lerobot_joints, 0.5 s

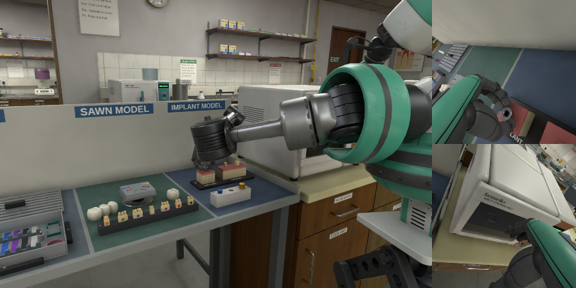R joints 118 35 -76 120 -98 101 -96, 392 -31 333, 0 0 -100, 100 0 0, 96, tips 15 -12 123, 21 106 124, 4 106 125, -13 107 122, -28 104 102. L joints 61 61 -57 92 39 -100 100, 526 444 73, 1 -2 -100, -19 -98 2, 21, tips 15 -29 125, 24 -66 125, 7 -65 125, -10 -40 66, -21 -39 59. Torso joints 278. Base. Camera -468 551 411, 96 -14 -24, -14 -99 2
{"right_j1.pos": 117.6, "right_j2.pos": 34.6, "right_j3.pos": -76.1, "right_j4.pos": 120.5, "right_j5.pos": -97.5, "right_j6.pos": 100.8, "right_j7.pos": -96.3, "right_grip.pos": 100, "right_thumb_x.pos": 15.0, "right_thumb_y.pos": -12.1, "right_thumb_z.pos": 123.1, "right_index_x.pos": 21.1, "right_index_y.pos": 105.7, "right_index_z.pos": 124.2, "right_middle_x.pos": 4.0, "right_middle_y.pos": 106.3, "right_middle_z.pos": 125.3, "right_ring_x.pos": -12.5, "right_ring_y.pos": 106.7, "right_ring_z.pos": 121.6, "right_little_x.pos": -28.2, "right_little_y.pos": 104.4, "right_little_z.pos": 102.2, "left_j1.pos": 61.0, "left_j2.pos": 60.9, "left_j3.pos": -56.7, "left_j4.pos": 91.6, "left_j5.pos": 38.6, "left_j6.pos": -100.1, "left_j7.pos": 100.4, "left_grip.pos": 22, "left_thumb_x.pos": 15.4, "left_thumb_y.pos": -29.1, "left_thumb_z.pos": 124.7, "left_index_x.pos": 23.8, "left_index_y.pos": -65.5, "left_index_z.pos": 125.1, "left_middle_x.pos": 6.7, "left_middle_y.pos": -64.5, "left_middle_z.pos": 125.2, "left_ring_x.pos": -9.6, "left_ring_y.pos": -40.1, "left_ring_z.pos": 66.1, "left_little_x.pos": -21.1, "left_little_y.pos": -38.7, "left_little_z.pos": 59.3, "t1.pos": 278.3, "forward.pos": 0.0, "left.pos": 0.0, "turn_left.pos": 0.0}

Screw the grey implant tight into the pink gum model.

{"right_j1.pos": 117.6, "right_j2.pos": 34.7, "right_j3.pos": -76.1, "right_j4.pos": 120.5, "right_j5.pos": -97.5, "right_j6.pos": 100.7, "right_j7.pos": -96.4, "right_grip.pos": 100, "right_thumb_x.pos": 14.9, "right_thumb_y.pos": -12.0, "right_thumb_z.pos": 123.1, "right_index_x.pos": 21.1, "right_index_y.pos": 105.6, "right_index_z.pos": 124.3, "right_middle_x.pos": 3.9, "right_middle_y.pos": 106.3, "right_middle_z.pos": 125.3, "right_ring_x.pos": -12.6, "right_ring_y.pos": 106.7, "right_ring_z.pos": 121.6, "right_little_x.pos": -28.2, "right_little_y.pos": 104.3, "right_little_z.pos": 102.2, "left_j1.pos": 62.3, "left_j2.pos": 56.0, "left_j3.pos": -55.9, "left_j4.pos": 86.1, "left_j5.pos": 37.7, "left_j6.pos": -107.6, "left_j7.pos": 107.5, "left_grip.pos": 3, "left_thumb_x.pos": 15.4, "left_thumb_y.pos": -34.6, "left_thumb_z.pos": 123.5, "left_index_x.pos": 23.9, "left_index_y.pos": -58.7, "left_index_z.pos": 125.2, "left_middle_x.pos": 6.3, "left_middle_y.pos": -60.1, "left_middle_z.pos": 124.5, "left_ring_x.pos": -9.8, "left_ring_y.pos": -40.2, "left_ring_z.pos": 65.7, "left_little_x.pos": -20.9, "left_little_y.pos": -38.7, "left_little_z.pos": 59.4, "t1.pos": 278.3, "forward.pos": -0.1, "left.pos": 0.1, "turn_left.pos": 0.0}
